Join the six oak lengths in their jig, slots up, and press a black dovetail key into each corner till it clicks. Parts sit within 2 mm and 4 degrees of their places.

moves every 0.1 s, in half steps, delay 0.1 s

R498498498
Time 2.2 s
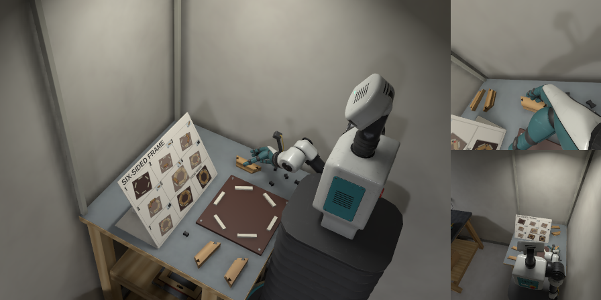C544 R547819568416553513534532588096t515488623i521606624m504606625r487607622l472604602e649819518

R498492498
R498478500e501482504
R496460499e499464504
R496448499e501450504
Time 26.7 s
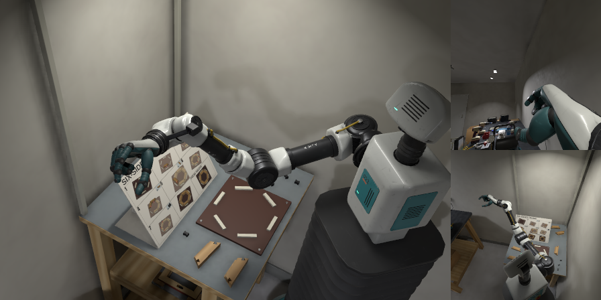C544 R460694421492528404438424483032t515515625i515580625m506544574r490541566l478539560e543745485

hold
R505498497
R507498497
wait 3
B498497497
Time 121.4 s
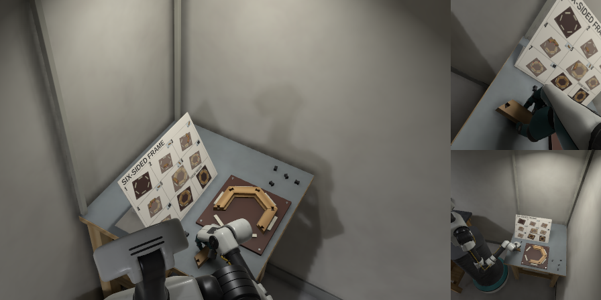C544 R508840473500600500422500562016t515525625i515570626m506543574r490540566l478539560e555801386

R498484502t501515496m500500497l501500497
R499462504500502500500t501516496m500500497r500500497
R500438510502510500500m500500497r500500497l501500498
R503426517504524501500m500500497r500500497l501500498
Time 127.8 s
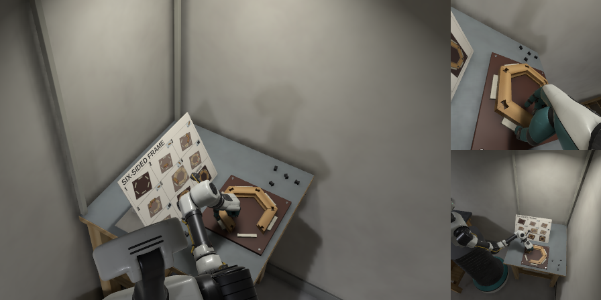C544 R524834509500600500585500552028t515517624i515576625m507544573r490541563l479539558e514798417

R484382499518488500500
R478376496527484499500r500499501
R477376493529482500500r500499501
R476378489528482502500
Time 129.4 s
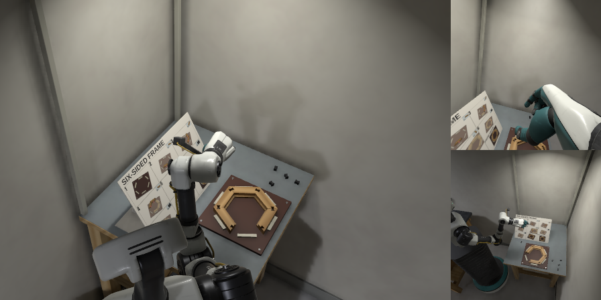C544 R505742503483581556554460574027t515517624i515576625m507543574r490540566l479539560e499788427

R471380474518476500500
R471384474518478500500
R471382472518478500500
R469384469518478500500
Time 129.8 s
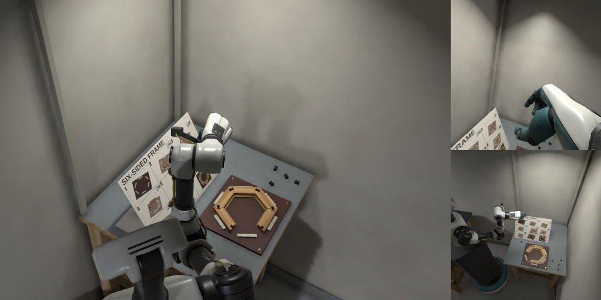C544 R500720499474574562543451576027t515517624i515576625m507543574r490540566l479539560e492775437

R473394470516480499500
R478418475513484498500
R485448485509490498500
R492474490504494499500
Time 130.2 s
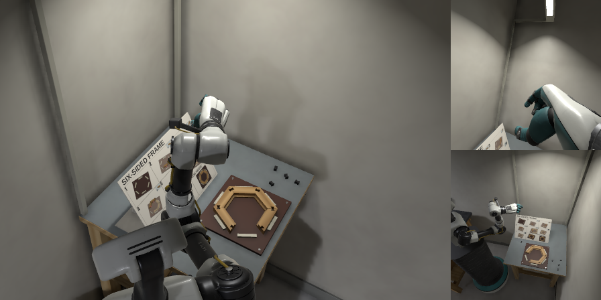C544 R495703495467569565534444576027t515517624i515576625m507543574r490540566l479539560e487760443

R497490495
hold
hold
hold
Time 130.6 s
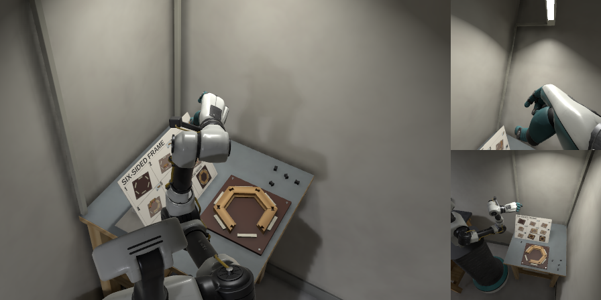C544 R494700495466568565532443576027t515517624i515576625m507543574r490540566l479539560e487758444

hold
R497498495
R497498493
hold
R497496495
hold
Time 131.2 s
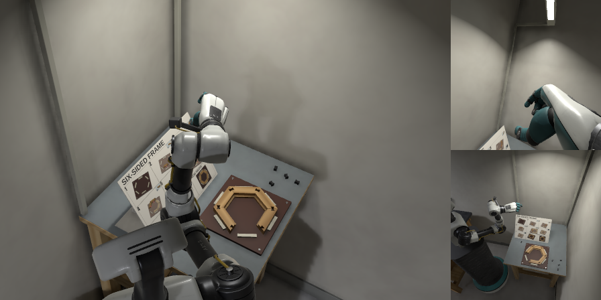C544 R494700494466568565532443576027t515517624i515576625m507543574r490540566l479539560e486758444

hold
B500501500
B504505499
B511513498
B520523496
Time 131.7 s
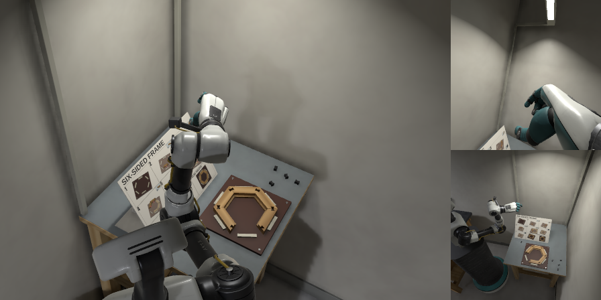C544 R494700494466567566532443576027t515517624i515576625m507543574r490540566l479539560e485758444

B527532494
B534540493
B539546492
B541549491
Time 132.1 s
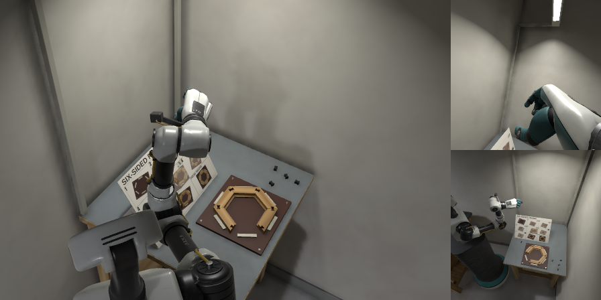C544 R481700499467567566533443575027t515517624i515576625m507543574r490540566l479539560e469758448

B543551491
B542550491
B540547492
B536543492
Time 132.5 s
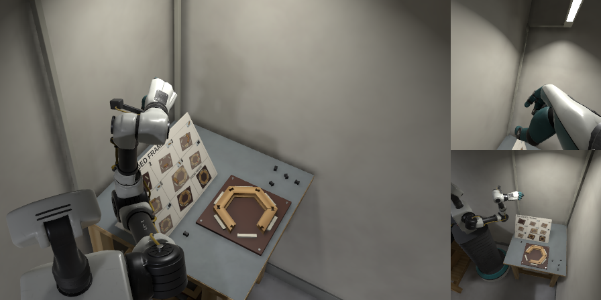C544 R458700509469568567535443574027t515517624i515576625m507543574r490540566l479539560e448758458

R505496493 B532538493
B525529495
B517520497
B509511498
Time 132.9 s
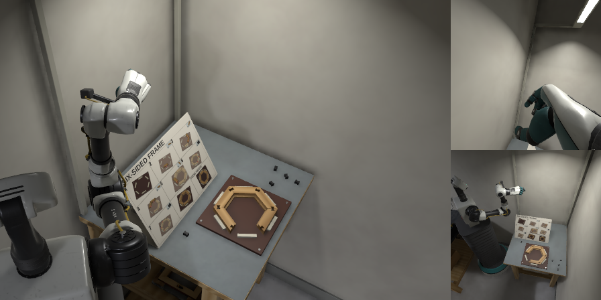C544 R440700517470568567536443574027t515517624i515576625m507543574r490540566l479539560e431758466

hold
hold
hold
hold
